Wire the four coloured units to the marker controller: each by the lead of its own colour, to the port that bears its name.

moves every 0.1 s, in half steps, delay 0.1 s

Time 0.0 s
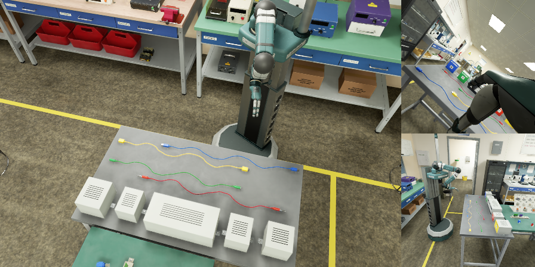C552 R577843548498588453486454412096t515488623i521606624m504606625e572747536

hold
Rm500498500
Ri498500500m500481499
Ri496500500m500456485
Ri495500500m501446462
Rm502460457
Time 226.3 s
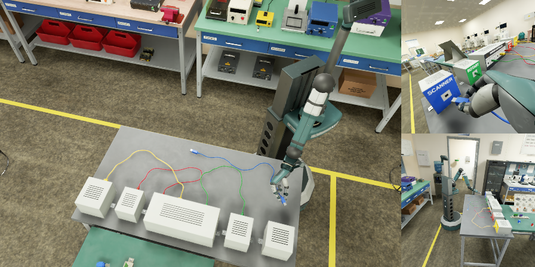C552 R598860423519555419402502479003t517534625i517558626m507545563e639758514

R441500511500512500500
R442500509500512500500
R444500510501510498500
R444500510500510500500
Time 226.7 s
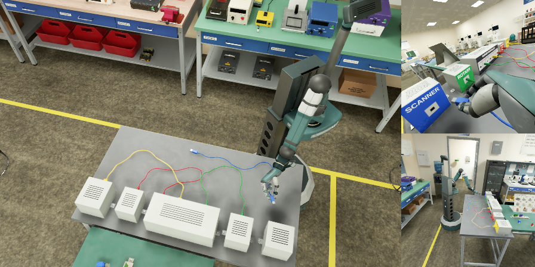C552 R585860425512555418401502487003t517534625i517558626m507545563e634759514

R443500512500510500500
R442500509500510500500
R442500509500510500500
R444500510500510500500
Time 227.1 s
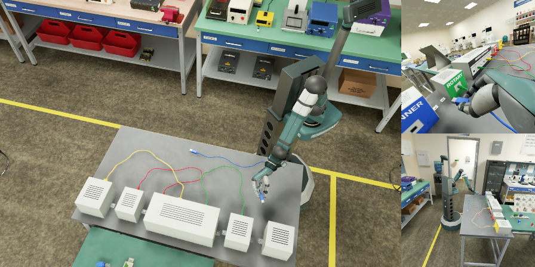C552 R573860427506555417400503495003t517534625i517558626m507545563e630761514

R444498510498510499500
R443498512498510499500
R441500511500510500500
R442500509500510500500
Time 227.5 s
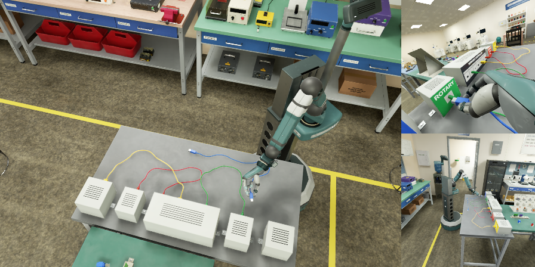C552 R561860428500555416400504502003t517534625i517558626m507545563e626763513

R444500510501508498500
R444500510500508500500
R444500510500508500500
R439500510500510500500
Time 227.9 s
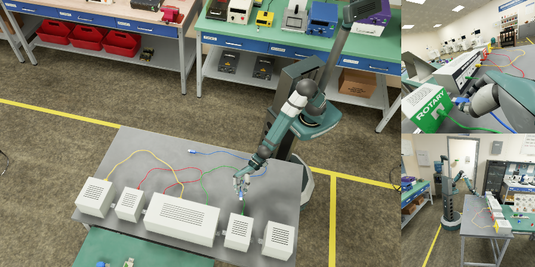C552 R548860430495555416400504508003t517534625i517558626m507545563e621766513

R419500512500512500500
R399500516500514500500
R393504515500514500500
R395506514500512500500
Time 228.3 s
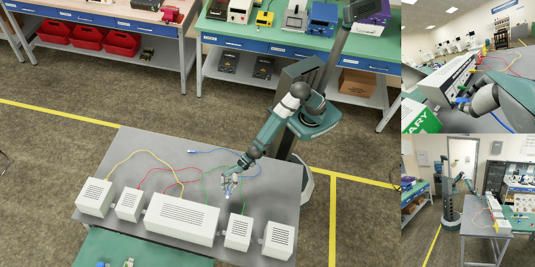C552 R531860432489555417401505516003t517534625i517558626m507545563e614771512

R403510511498512499500
R410514509498510499500
R417520507500508500500
R423522503500508500500
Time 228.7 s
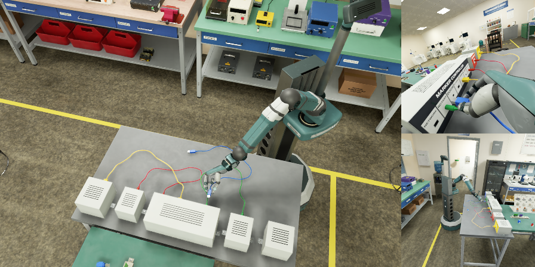C552 R510862433483554418403506524003t517534625i517558626m507545563e604780511

R430528499
R438532495500504500500
R443534493498504499500
R450532493498504499500
